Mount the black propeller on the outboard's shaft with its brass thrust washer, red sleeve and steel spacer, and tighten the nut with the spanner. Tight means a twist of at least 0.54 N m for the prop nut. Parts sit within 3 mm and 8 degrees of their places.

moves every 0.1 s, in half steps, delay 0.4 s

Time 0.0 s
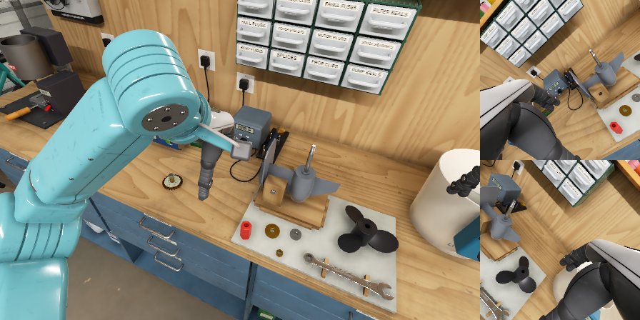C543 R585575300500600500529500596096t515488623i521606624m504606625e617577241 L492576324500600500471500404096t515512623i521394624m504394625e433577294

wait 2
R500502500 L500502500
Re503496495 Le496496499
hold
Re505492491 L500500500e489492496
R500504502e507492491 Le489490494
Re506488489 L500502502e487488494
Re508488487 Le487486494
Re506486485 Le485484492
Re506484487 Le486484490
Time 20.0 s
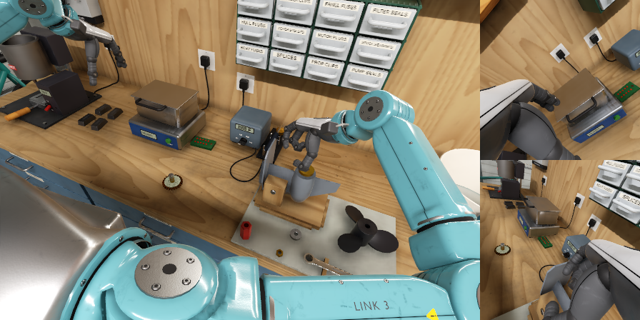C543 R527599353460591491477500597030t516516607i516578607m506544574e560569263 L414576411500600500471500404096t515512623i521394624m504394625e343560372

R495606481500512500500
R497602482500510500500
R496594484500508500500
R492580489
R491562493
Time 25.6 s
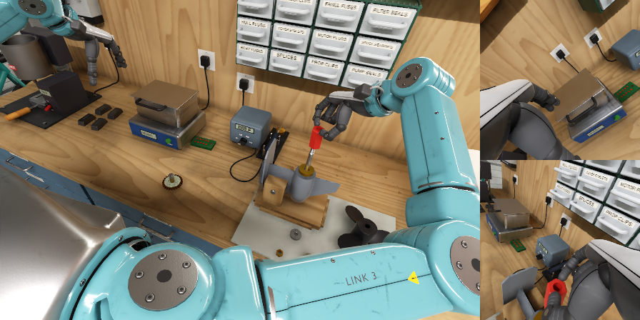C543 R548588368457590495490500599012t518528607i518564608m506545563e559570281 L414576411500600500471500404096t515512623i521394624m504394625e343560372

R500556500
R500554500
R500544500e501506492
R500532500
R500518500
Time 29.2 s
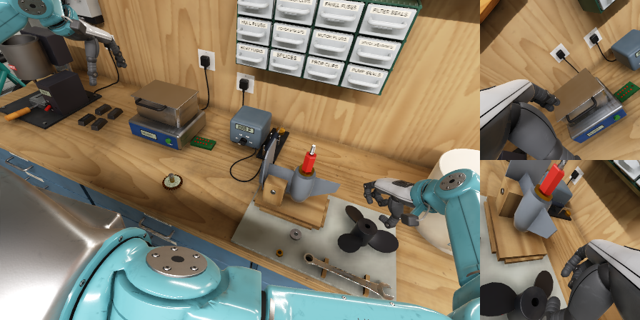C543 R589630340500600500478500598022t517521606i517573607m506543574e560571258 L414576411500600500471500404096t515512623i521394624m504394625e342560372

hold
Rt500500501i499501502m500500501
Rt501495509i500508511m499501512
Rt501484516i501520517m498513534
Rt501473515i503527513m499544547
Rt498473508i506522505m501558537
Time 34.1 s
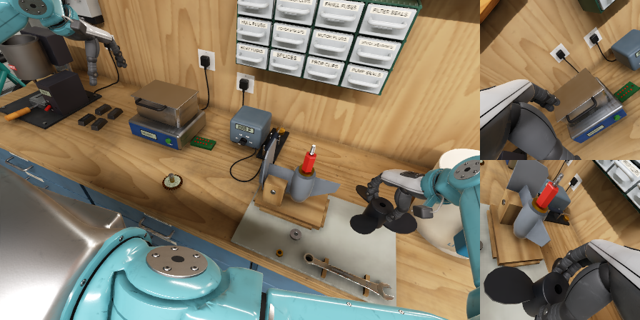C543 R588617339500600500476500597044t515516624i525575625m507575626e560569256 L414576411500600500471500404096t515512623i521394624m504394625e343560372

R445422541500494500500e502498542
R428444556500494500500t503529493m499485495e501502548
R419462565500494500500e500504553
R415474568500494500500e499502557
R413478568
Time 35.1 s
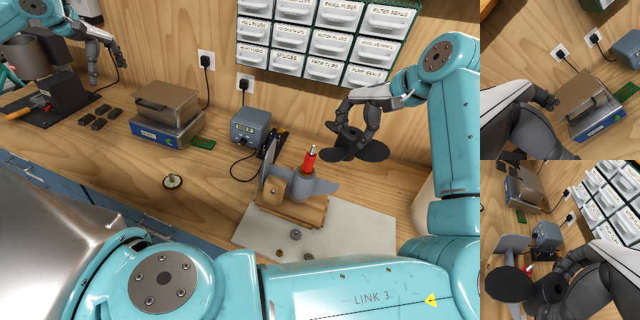C543 R558580361500600500466500594044t516516625i525575625m506575625e560567279 L414576411500600500471500404096t515512623i521394624m504394625e343560372

R493512505
hold
hold
R500510500502498500500
R500522500
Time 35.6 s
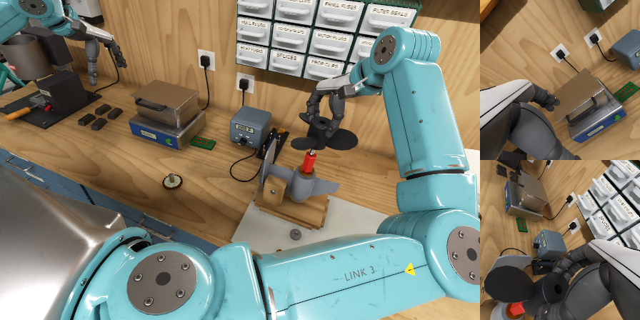C543 R549583368500600499466501594044t516516625i525575625m506575625e559569284 L414576411500600500471500404096t515512623i521394624m504394625e343560372

R500526500502498500500
R498526500
R498528500
R500528500
R500534500
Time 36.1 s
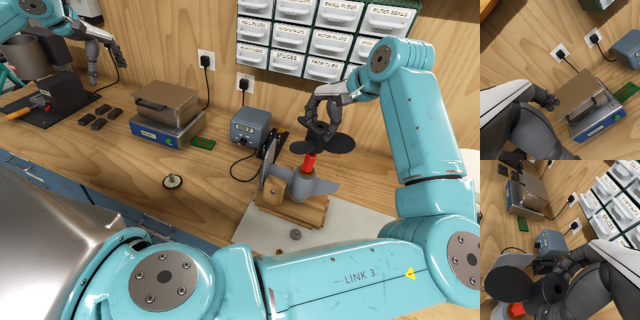C543 R549586368500600500465500594044t516516625i525575625m506575625e559570283 L414576411500600500471500404096t515512623i521394624m504394625e343560372

R500540500
R500544498
R500544498
R500538500
R500528500
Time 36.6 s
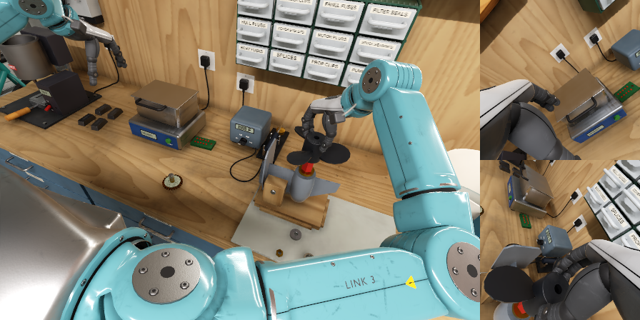C543 R549595369500600501464499593044t516516625i525575625m506575625e559573281 L414576411500600500471500404096t515512623i521394624m504394625e343560372

R498514500
hold
hold
R500500500t502523496i498488498m500489497
Rt500508499i499496499m500496499
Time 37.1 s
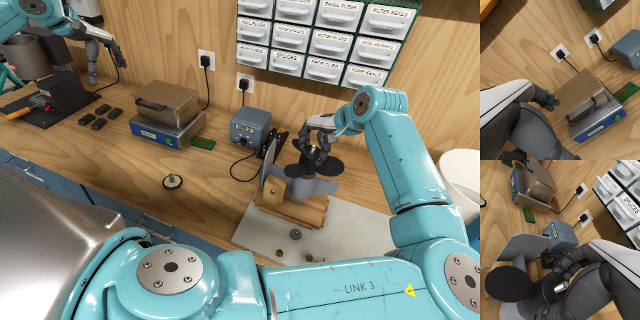C543 R549605368500600501464499593044t516516625i525575625m506575625e559576278 L414576411500600500471500404096t515512623i521394624m504394625e343560372

Rt500499500i500501500m500501500
Rt500499500i500501500
Rt500499500i500502500m500502500
Rt500498500i500502500m500502500
Rt500495500i500506500m500506500
Rt499495500i500506500m500506500
Rt499498500
hold
R500498500i499500500
R500480500t500501500
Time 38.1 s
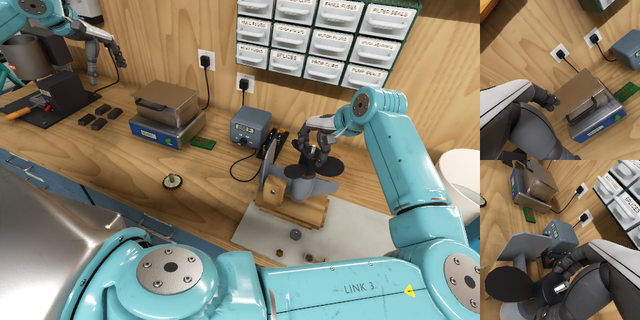C543 R549605368500600501464499593055t516510625i525580626m506580626e559576278 L414576411500600500471500404096t515512623i521394624m504394625e343560372

R500460500
R500448500
R500448500
R500468500
R500490500
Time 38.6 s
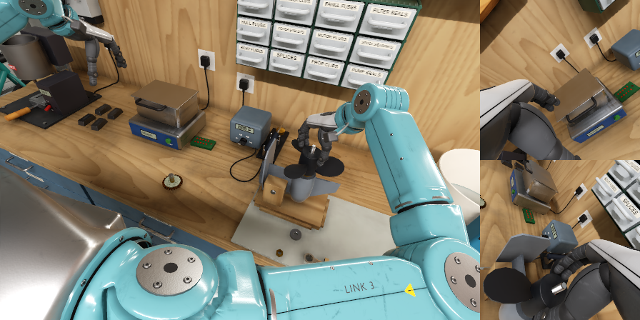C543 R549601368500600501464499593059t515510625i524583625m506583625e559575278 L414576411500600500471500404096t515512623i521394624m504394625e343560372

hold
R500500500
hold
Rt499498500i499504501m500495498
Rt500491501i497511501m499481489
Rt500483500i494517500m499463468
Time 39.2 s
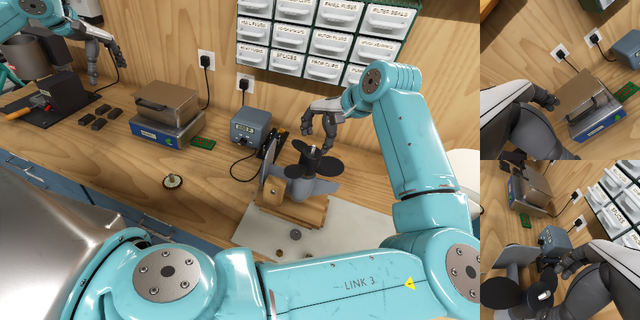C543 R549594368500600501464499593059t515510625i524583625m506583625e559573280 L414576411500600500471500404096t515512623i521394624m504394625e343560372

Rt500481498i494517497m500467460
Ri495511497m501482463
Rm501495479
Rt500497499
Rm500500497
hold
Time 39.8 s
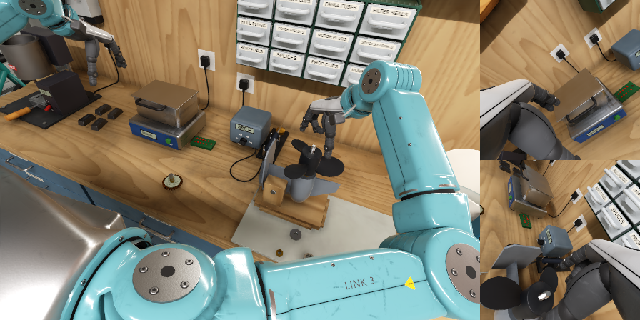C543 R549594368500600501464499593067t515492624i517602625m506545589e559573280 L414576411500600500471500404096t515512623i521394624m504394625e343560372

Rm500500499
hold
R500500498t500507502i499498501
R494506475t500512502i499492501e505490469
R489516443t500515501i499488501
R487522415500496500500t500512497i500488497
R483526403500490500500t500509493i500490492
R481530400498486500500t500510486i500490485
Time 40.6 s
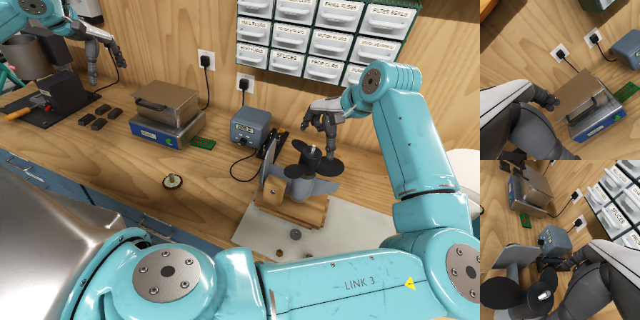C543 R549594368500600501464499593070t515489623i516603625m506544574e559573280 L414576411500600500471500404096t515512623i521394624m504394625e343560372

R481538400498486500500t501510485i501490485
R484552407498486502500t501510489i501491490
R488566419498486502500t500504497i501498499m500500499
R492582436500488500500t499499499i500501499m500500499e480476450
R495596452500488500500t500502499i500499499m500500501e488490475
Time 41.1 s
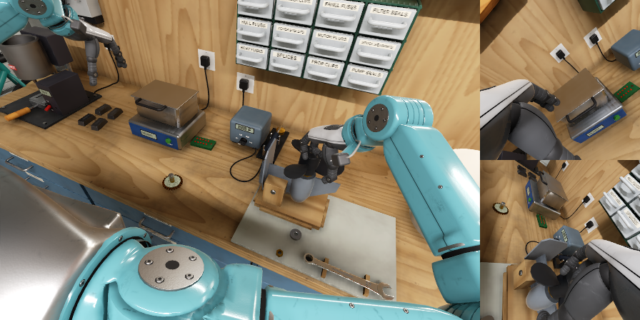C543 R544601344501600501458500591036t515511615i515581614m506544574e559563250 L414576411500600500471500404096t515512623i521394624m504394625e342560372

R496600460498486502500t500507497i501492497m500500499e497498496
R499604464498486500500t500499499i500498499m500500501e503510508
R500602472500488500500t500501499
R501604480500488500500
R509582517500486500500t501501500
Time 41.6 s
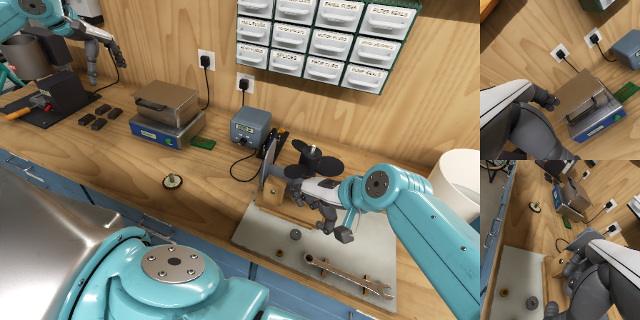C543 R541620327501600501448499586029t516516608i516577608m506544574e554556238 L413576411500600500471500404096t515512623i521394624m504394625e342560372

R515554560500488498500
R517526584500490498500
R517508586500494500500
R512508567
R509520543500500498500
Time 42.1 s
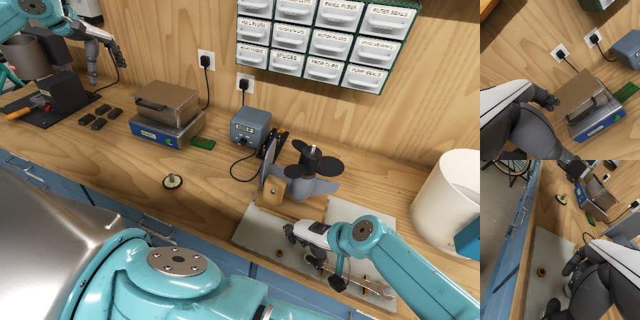C543 R542646323500600500438499579025t516520606i516574607m506543575e557562244 L414576411500600500471500404096t515512623i521394624m504394625e343560372

R505518521
R501508508
hold
hold
R495514495
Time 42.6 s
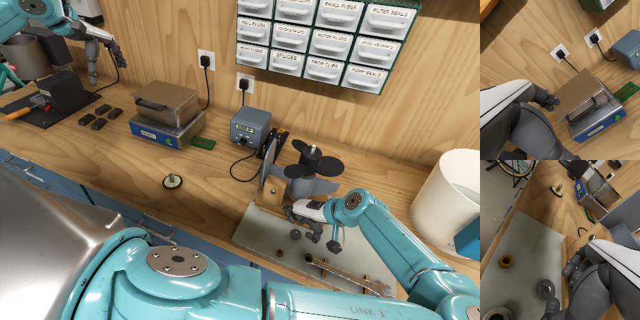C543 R546652341500600500434500575025t517519607i516574607m506544575e560576260 L414576411500600500471500404096t515512623i521394624m504394625e343560372

R491528491
R491530491
R495524495
R498514498
hold
